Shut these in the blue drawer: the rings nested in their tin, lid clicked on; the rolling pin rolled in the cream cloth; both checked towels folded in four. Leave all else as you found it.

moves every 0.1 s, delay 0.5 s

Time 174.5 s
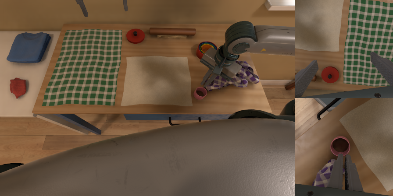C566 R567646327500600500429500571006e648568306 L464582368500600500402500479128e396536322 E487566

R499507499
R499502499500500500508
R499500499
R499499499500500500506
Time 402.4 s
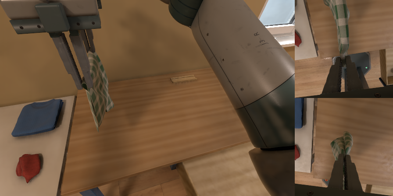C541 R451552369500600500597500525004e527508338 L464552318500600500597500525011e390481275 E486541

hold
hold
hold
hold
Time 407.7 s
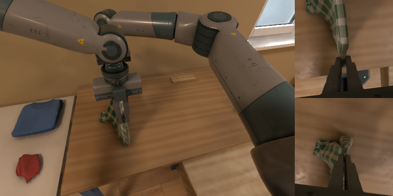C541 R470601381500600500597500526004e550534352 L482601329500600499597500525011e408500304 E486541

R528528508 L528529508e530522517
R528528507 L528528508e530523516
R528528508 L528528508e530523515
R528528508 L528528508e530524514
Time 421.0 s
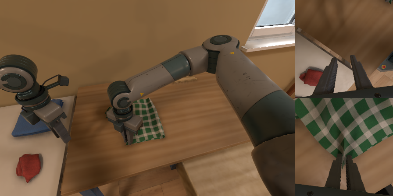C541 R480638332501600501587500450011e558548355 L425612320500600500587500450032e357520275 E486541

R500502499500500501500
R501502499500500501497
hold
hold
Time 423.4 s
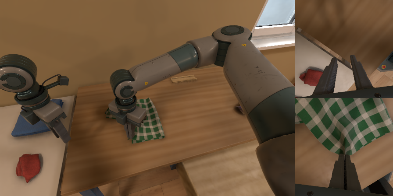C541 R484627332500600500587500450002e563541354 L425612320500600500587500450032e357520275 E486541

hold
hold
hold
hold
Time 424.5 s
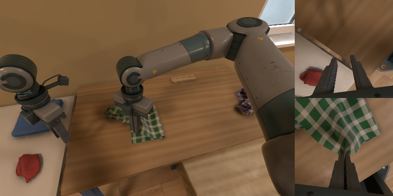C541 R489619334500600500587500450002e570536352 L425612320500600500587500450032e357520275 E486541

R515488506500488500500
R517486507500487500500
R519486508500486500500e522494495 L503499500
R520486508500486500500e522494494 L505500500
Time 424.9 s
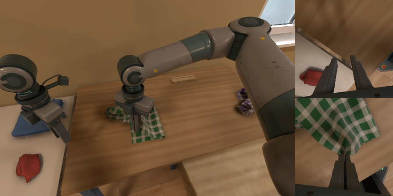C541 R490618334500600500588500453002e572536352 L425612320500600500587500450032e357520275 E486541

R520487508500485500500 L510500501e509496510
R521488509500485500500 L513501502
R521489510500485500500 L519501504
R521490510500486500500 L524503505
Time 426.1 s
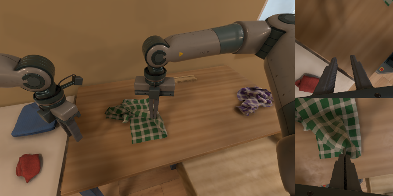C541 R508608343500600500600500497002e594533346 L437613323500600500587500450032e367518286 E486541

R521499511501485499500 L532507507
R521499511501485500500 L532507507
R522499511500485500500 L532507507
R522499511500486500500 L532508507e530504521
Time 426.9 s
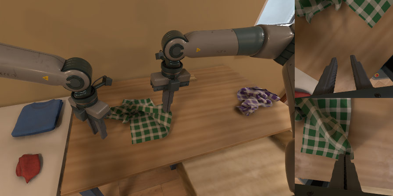C541 R522607351500600500595500530002e608537340 L458618328500600500587500450032e385519302 E486541

R508499504501494499500 L530511507
R505499502501496499500 L530511507500500500497
L528511507500500500497
R501499500500499500500 L526510506
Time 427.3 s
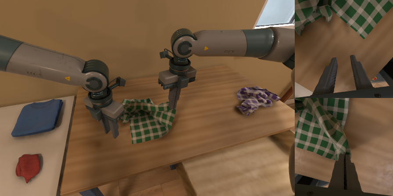C541 R529607355500600500590501543002e613538337 L468621330500600500587500450032e395520308 E486541

L522508504
L518506504
L513504502
L509503501
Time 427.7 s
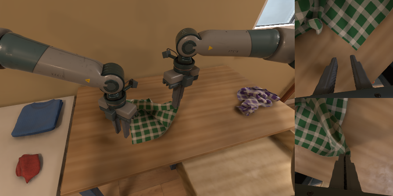C541 R532607356500600500587500549002e614538337 L477624332500600500587500450029e402522312 E486541

hold
hold
hold
hold
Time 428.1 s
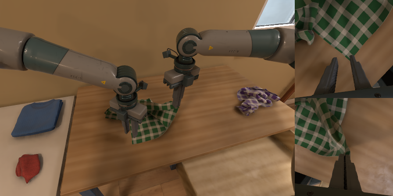C541 R532607356500600500587500550002e614538336 L484627334499600499587500450029e409525316 E486541

L499499499
hold
R498498498 L497499499
hold
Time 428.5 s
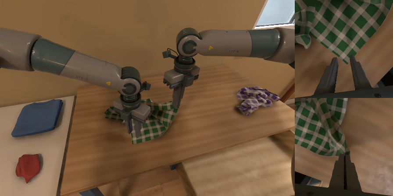C541 R532607356500600500587500550002e614538336 L487628335500600500587500450029e411526317 E486541

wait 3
R499499499 L500504499
L501509498
L501514498
L501517498e505509504
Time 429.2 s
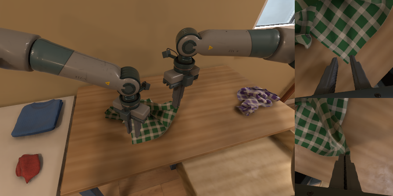C541 R532607356500600500587500550002e614538336 L486628335500600500587500450029e411526317 E486541

L501516498
L502515498
L502512498
L500511498
L499509498
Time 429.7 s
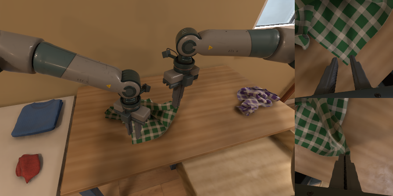C541 R531607356500600500587500550002e614538337 L487632335500600499587500450029e412528318 E486541

L499507499
hold
hold
hold
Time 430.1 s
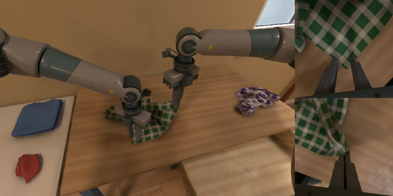C541 R531607356500600500587500550002e614538337 L487636334500600499587500450029e413530319 E486541

hold
L500502499500500500496
hold
hold
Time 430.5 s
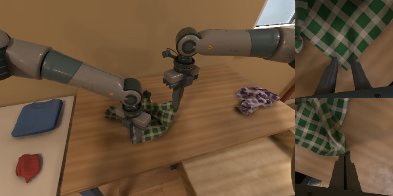C541 R531607356500600500587500550002e614538337 L487638335500600500587500450029e414531320 E486541

hold
L499502499500500500497
hold
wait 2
L499502499501500500495
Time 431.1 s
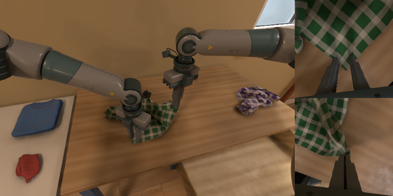C541 R531607357500600500587500550002e614538337 L487638335500600500587500450025e414531320 E486541

hold
hold
hold
L499502499500500500496
hold
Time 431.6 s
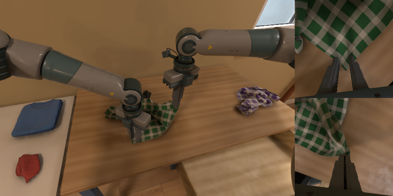C541 R531607357500600500587500550002e614538337 L487638335500600500587500450018e413531320 E486541

hold
hold
L499502499500500500496
hold
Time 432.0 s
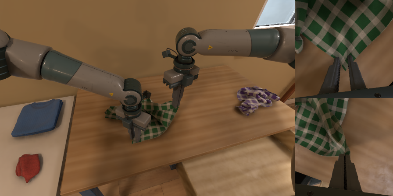C541 R531607357500600500587500550002e614538337 L487638335500600500587500450018e413531319 E486541

hold
hold
L499502498500499500497
L499502498500499500497
hold
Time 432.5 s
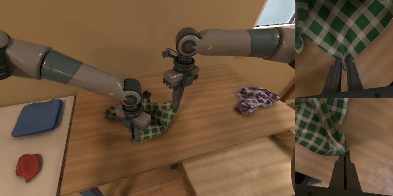C541 R531607357500600500587500550002e614538337 L487638335500600500586500450011e413531319 E486541

hold
L499502499500500500497
hold
L499502499500500500506
hold
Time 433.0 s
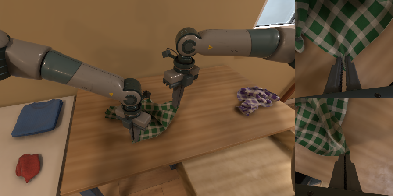C541 R531607356500600500587500550002e614538337 L487638335500600500587500450008e413531319 E486541

L499502498500500500495
hold
hold
hold
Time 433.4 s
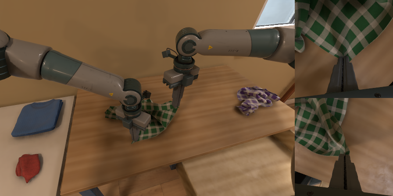C541 R531607356500600500587500550002e614538337 L487638335500600500587500450001e413531319 E486541

hold
hold
hold
hold
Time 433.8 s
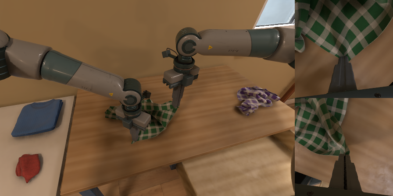C541 R531607356500600500587500550002e614538337 L487638335500600500587500451000e413531319 E486541

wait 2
L498497498
L498492498
L497483499
L497475499
L497471499
L497470498
L497470499
L496471499
L496474499
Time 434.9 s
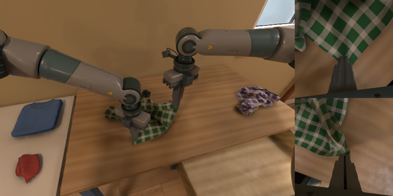C541 R531607356500600500587500550002e614538336 L487635334500600500587500450000e412529318 E486541

L497479499
L498487498
hold
hold
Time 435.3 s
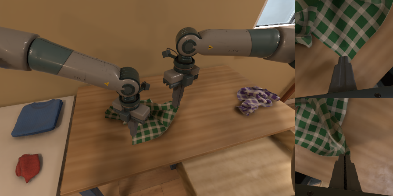C541 R531607356500600500587500550002e614538337 L486626334500600500587500450000e410523316 E486541

hold
hold
L500499499500501500500
L500500499500503500500
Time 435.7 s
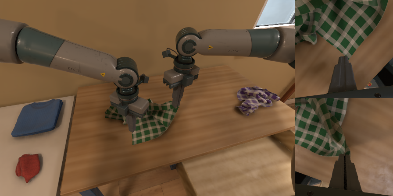C541 R531607356500600500587500550002e614538337 L485619334500600500587500450000e409520314 E486541

L500501499500505500500
L500502498500507500510
L500503498500510500507
L500503498500512500509e501504502
L500504498500516500500
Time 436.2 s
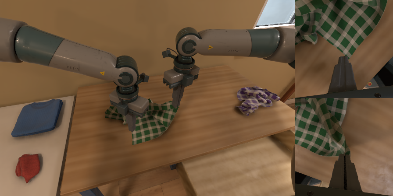C541 R531607356500600500587500550002e614538337 L485619334500600500587500450000e409520314 E486541

L500505498500518500504
L500506498500520500500
L500507498500521500504
L500507498500521500500
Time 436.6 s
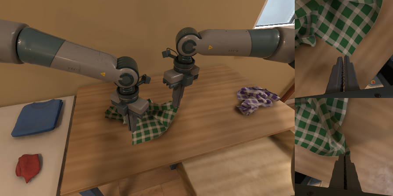C541 R531607356500600500587500550002e614538337 L486620334500600500581500441008e409521315 E486541

L500506498500521500504
L500506498500521500500
L500506497500521500504
L500507497500521500500
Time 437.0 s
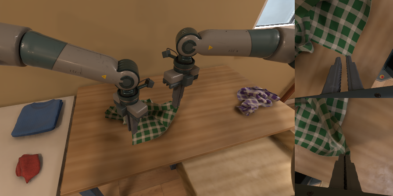C541 R531607356500600500587500550002e614538337 L486622334500600500569500427016e409523315 E486541

L500506498500521500504
L500506498500522500500e500507502
L500506498500522500504
L500507498500522500500
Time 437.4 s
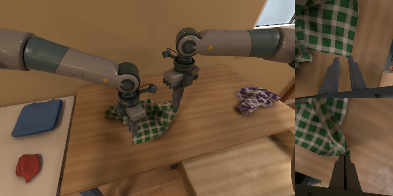C541 R531607356500600500587500550002e614538337 L486625334500600500547500412024e409527317 E486541

L500507498500521500500
L500506498500521499500
L500506498500521499500
L500506498500521500500
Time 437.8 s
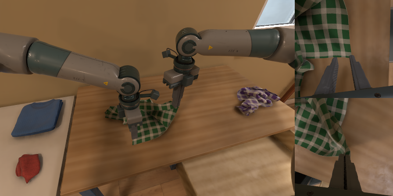C541 R531607356500600500587500550002e614538337 L486627333499600500527500404032e409529317 E486541

L500506498500521500503
L501506498500521500500
L501506498500522500500
L500507498501522500500e501506502
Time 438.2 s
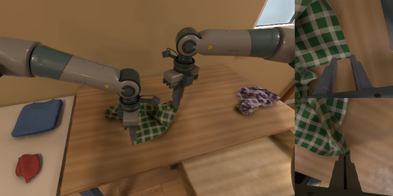C541 R531607356500600500587500550002e614538337 L486629333500600500500500400032e408532318 E486541

L500507498501521500500e502506502
L500507498500520500500e502506502
L500506498500517500500
L500505498500512500500
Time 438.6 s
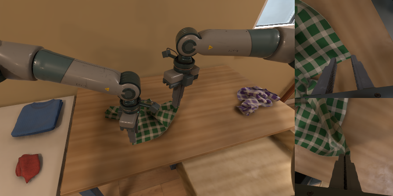C541 R531607356500600500587500550002e614538337 L487631333500600500480499402035e408534318 E486541

L500504498
L499504498
L499503499
L499502499
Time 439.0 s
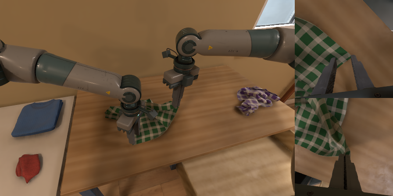C541 R531607356500600500587500550002e614538337 L487634333500600500455500411035e409536319 E486541

L500501499
L500503499
L500505499
L499507499
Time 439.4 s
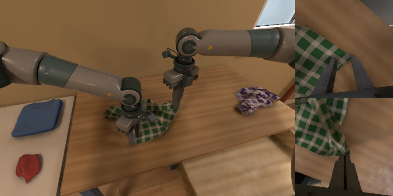C541 R531607356500600500587500550002e614538337 L487636332500600500450500413035e409537319 E486541

L499507499
hold
L499502499500500500497
hold
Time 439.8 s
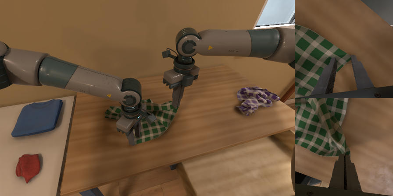C541 R531607356500600500587500550002e614538337 L487637332500600500450500413035e409538320 E486541

hold
L499502499500500500509
hold
L499502498
